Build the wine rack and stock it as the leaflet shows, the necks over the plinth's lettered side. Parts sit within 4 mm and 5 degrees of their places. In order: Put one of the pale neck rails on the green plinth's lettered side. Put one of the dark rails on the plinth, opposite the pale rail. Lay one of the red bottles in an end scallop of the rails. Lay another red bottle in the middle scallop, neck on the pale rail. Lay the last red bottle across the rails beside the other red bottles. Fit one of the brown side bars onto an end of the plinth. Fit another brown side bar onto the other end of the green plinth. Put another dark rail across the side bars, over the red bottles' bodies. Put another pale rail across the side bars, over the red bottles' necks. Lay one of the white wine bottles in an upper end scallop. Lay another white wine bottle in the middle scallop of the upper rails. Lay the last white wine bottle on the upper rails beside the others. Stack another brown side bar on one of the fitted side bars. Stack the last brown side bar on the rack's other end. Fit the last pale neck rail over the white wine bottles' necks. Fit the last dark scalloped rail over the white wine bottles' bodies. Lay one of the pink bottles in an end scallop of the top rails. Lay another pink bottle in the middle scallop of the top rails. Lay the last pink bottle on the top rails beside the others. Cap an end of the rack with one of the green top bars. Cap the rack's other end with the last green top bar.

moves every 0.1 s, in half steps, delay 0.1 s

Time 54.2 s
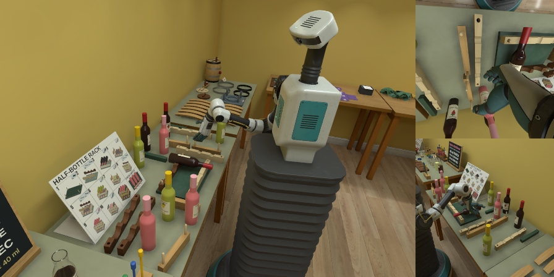C529 R503683599439547564512585449077t515500624i521593625m504592625r487593622l472594607e600660574

R517486556536488493500
R518488553535488491500
R516486554535488491500
R516486552535488491500
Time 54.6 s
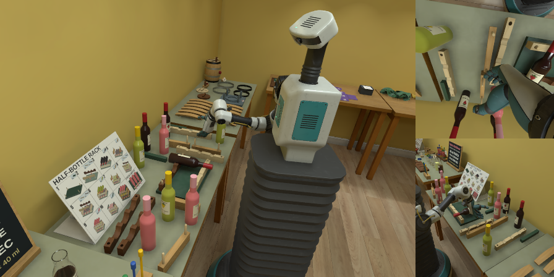C529 R507680612435534569521594473077t515500624i521593625m504592625r487593622l472594607e605657579

R511488539527492492500
R505494518513496495500
hold
hold
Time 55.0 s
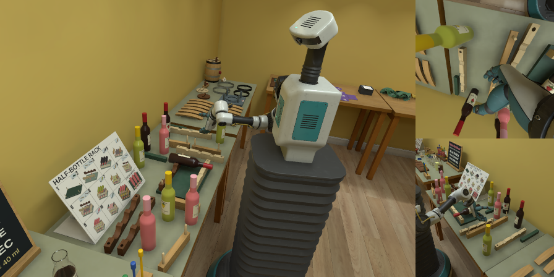C529 R508678619433526570526596489077t515500624i521593625m504592625r487593622l472594607e608654582

hold
hold
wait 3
B499498503
B497494510
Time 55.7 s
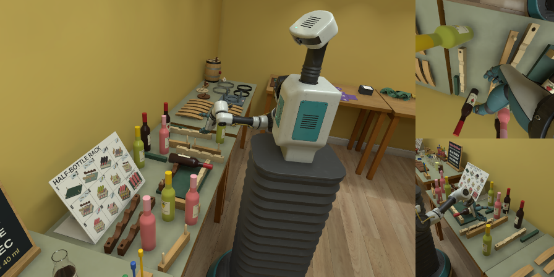C529 R508679619433526570526596489077t515500624i521593625m504592625r487593622l472594607e608654582

B494487521
R501500502 B492480532
B489473542
B487468549
